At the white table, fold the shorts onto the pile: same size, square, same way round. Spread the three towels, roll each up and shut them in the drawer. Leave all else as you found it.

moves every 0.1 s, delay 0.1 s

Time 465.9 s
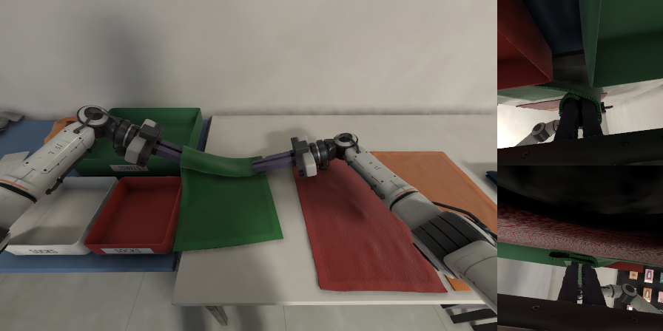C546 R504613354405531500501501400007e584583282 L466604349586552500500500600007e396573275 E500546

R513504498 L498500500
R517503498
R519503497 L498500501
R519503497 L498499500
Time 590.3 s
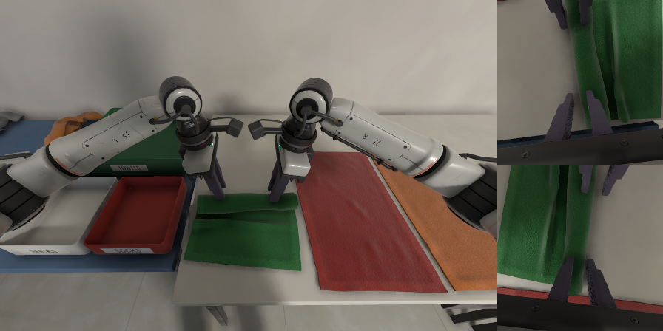C546 R516609326484599500500500600024e590562290 L482609328516599500501500400024e410562289 E500546

R500500503 L500500510
R499500503 L500500510
L500500508
R500500501 L500500505
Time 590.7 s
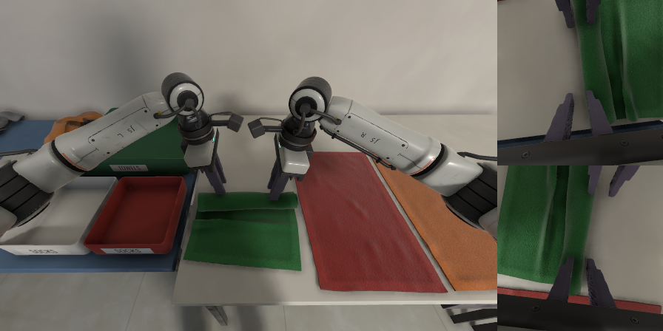C546 R516609327484599500500500600024e590562290 L482609332516599500501500400024e411561290 E500546

hold
L500500501
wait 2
L501492500
L500486499500500500497
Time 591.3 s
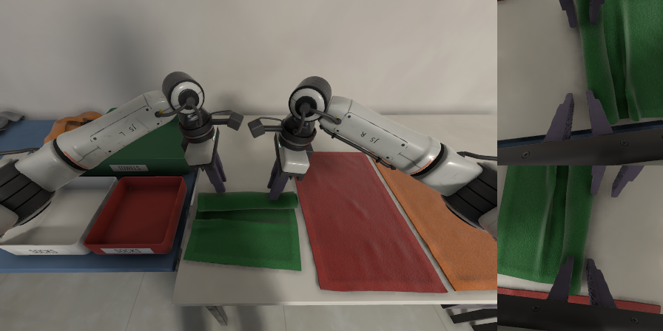C546 R516609327484599500500500600024e589562291 L482609333516599501501500400024e412561290 E500546

L499486494
L497490488500500498494
L495492480499501497500
L494494472499501497497
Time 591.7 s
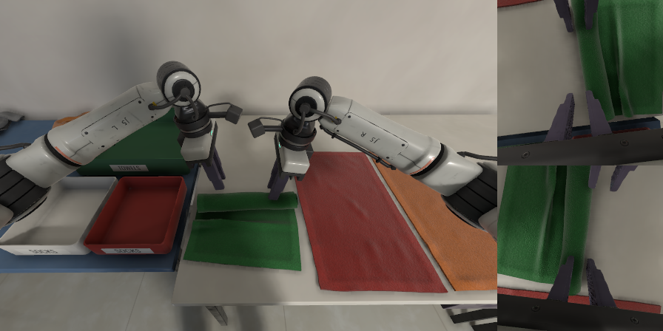C546 R516609327484599500500500600024e589562290 L482604330517599501501501400018e410559290 E500546

L494496468e482509488
L493497466500500498496
L493500467499500498500
L494502470499500498497
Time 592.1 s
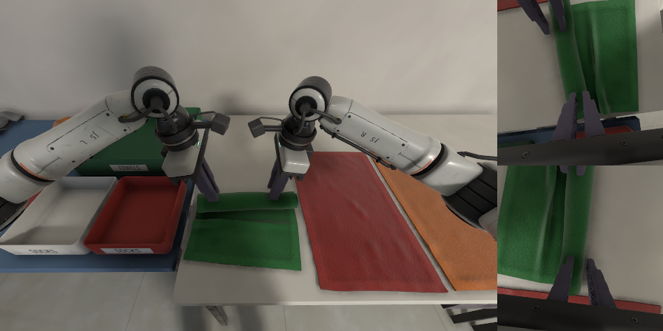C546 R516609327484599500500500600024e589562290 L479601317521598501500501400011e402562285 E500546

L495505471499500498500
L495508470499500498494
L495511472499500498500
L496514476
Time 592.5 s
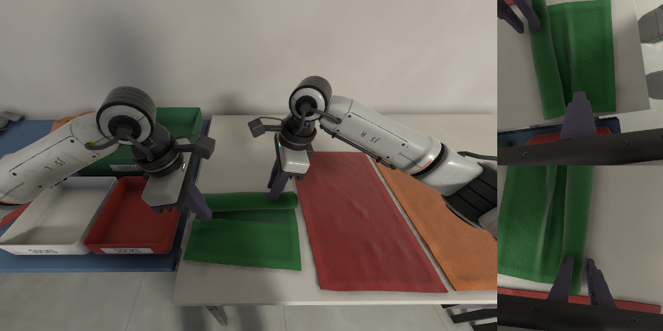C546 R516609327484599500500500600024e590562291 L476604302524597500500500400000e393566277 E500546

L497517482
L498520488
L498519493500500499500
L498516497
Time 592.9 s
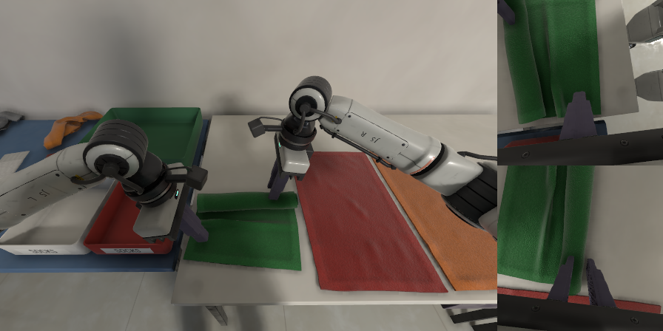C546 R516609327484599500500500600024e589562291 L475611296525597500500500400000e391568273 E500546

L499510499
hold
hold
hold
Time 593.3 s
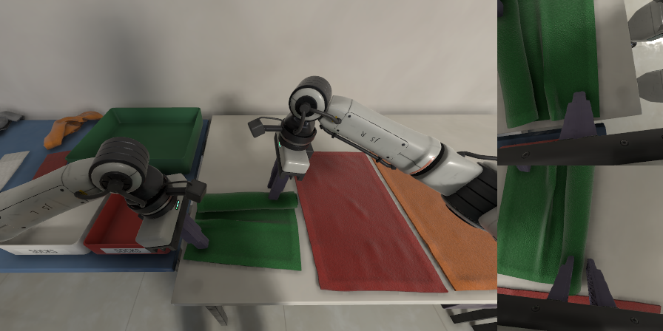C546 R516609327484599500500500600024e590562291 L475615295525597500500500400000e389570271 E500546

hold
L501500500
L501501500
hold
L500502500
hold
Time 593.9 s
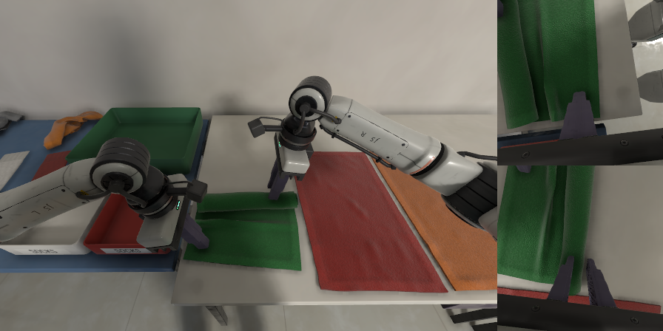C546 R516609327484599500500500600024e589562291 L475616295526597500500500400000e389571271 E500546

L501502499
L502501497
L502501494
L502501492
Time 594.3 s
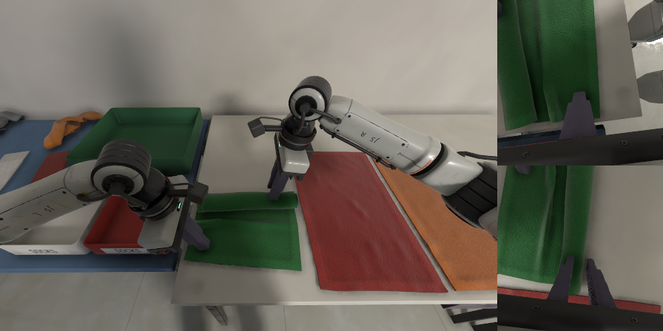C546 R516609327484599500500500600024e589562291 L475616294526597500500500400000e389571271 E500546

L502501490
L503501489
L503501490
L503500492
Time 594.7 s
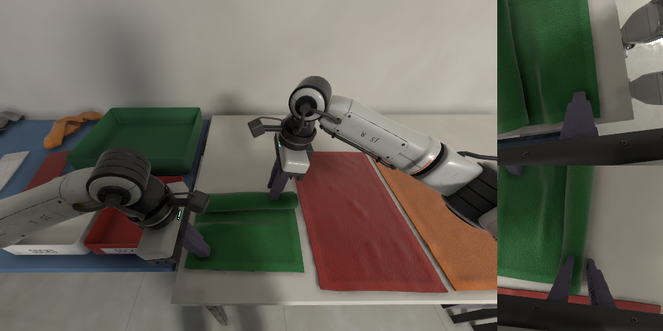C546 R516609327484599500500500600024e589562291 L476616290525597500500500400000e390571270 E500546

L502500494
hold
hold
hold
L500494501499500498500
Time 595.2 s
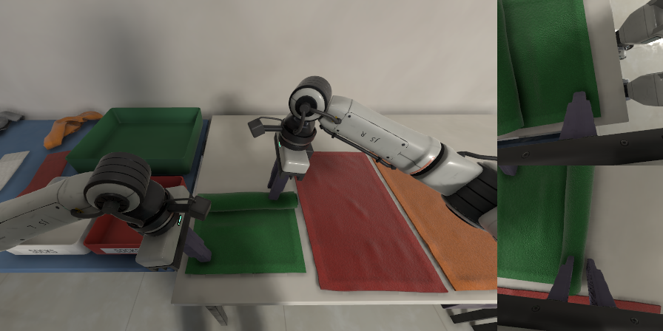C546 R516609327484599500500500600024e589562291 L477616288525597500500500400000e390572270 E500546

L500486503499500497510
L500483507500500498507
L501483512500500500510
L503484519500500501500
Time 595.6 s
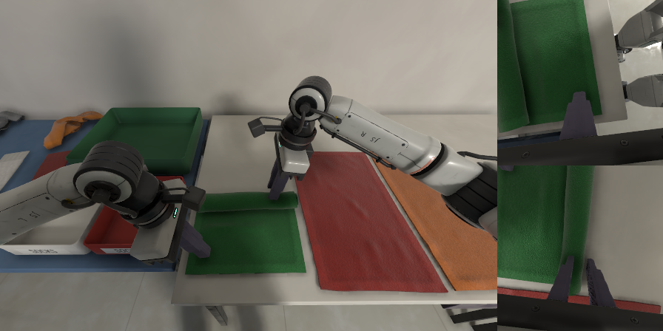C546 R516609327484599500500500600024e590562291 L477611289528596500500499400000e389570271 E500546

L504485524500500502504
L503488527500500502500
L504491529500500502512
L504494529500500502500
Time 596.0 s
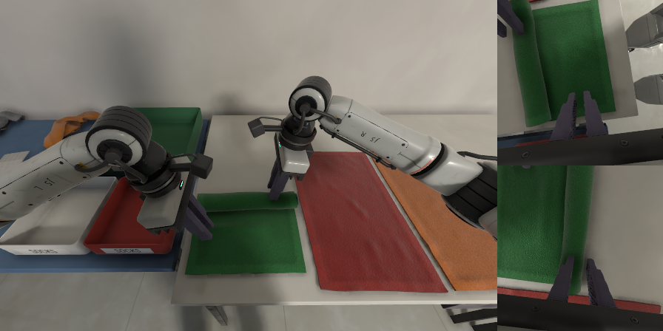C546 R516609327484599500500500600024e589562291 L478605299526597499500499400014e394567277 E500546

L504497528501500502503
L503499528501500502500
L504499529501500502504
L504499529501500502500
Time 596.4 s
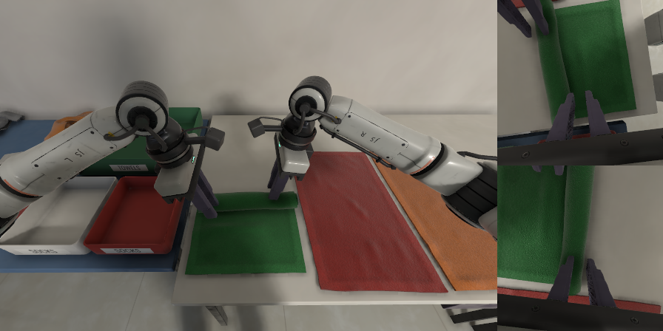C546 R516609327484599500500500600024e589562291 L480603313523597499500499400024e402564284 E500546

L504499529500500502503
L503499528500500502500
L503500527501500502503
L502500525501500502500
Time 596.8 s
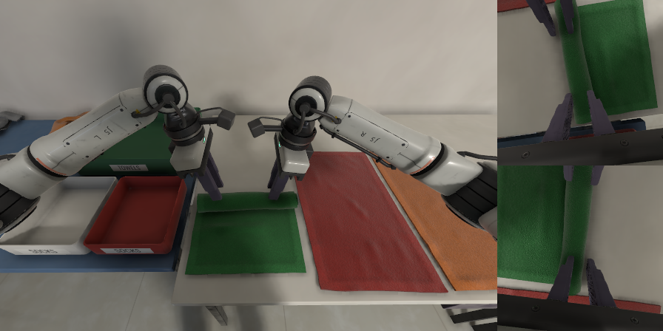C546 R516609327484599500500500600024e589562291 L481603324520598498500498400027e407562288 E500546

L501502523501499502500
L500510520
L501520515
L500525508
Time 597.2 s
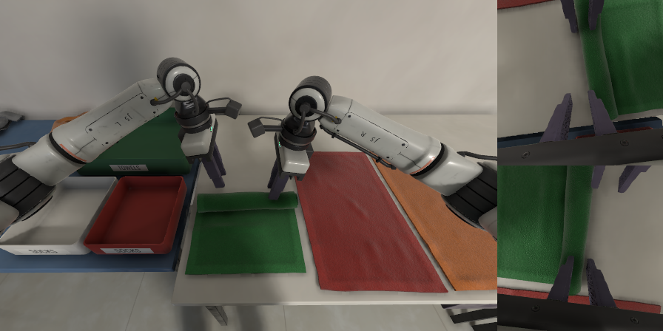C546 R516609327484599500500500600024e589562291 L482605334517598499500499400030e413560291 E500546

R500499500 L500525502
R500495501 L500521499
R500490502500500500503 L500516499
R500489506 L500508499
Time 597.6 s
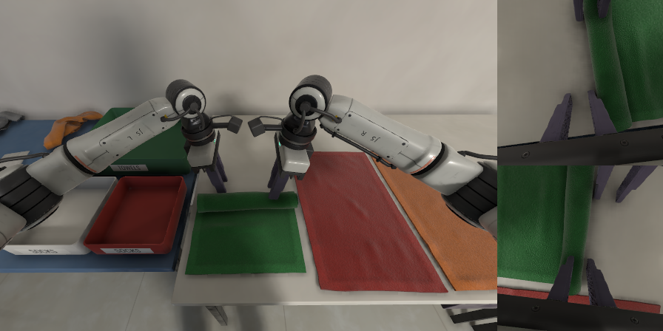C546 R516607327484599500500500600024e589561291 L482616336517598500500499400030e413565290 E500546

R500490511500500501506
R500493515 L500500500
R500497519500500501500
R500504519
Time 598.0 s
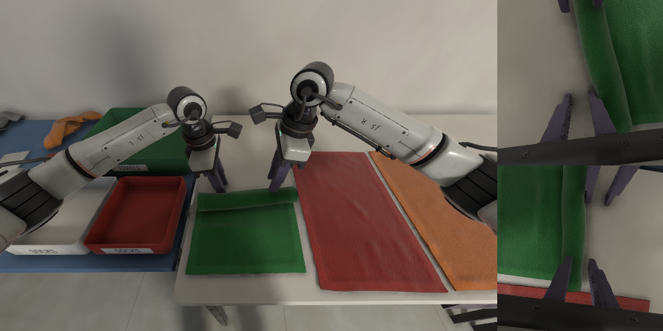C546 R516604331483599500500500600030e588559292 L482617335517598500501500400030e413565289 E500546

R500510516
R501515510
R500517504
R500518500
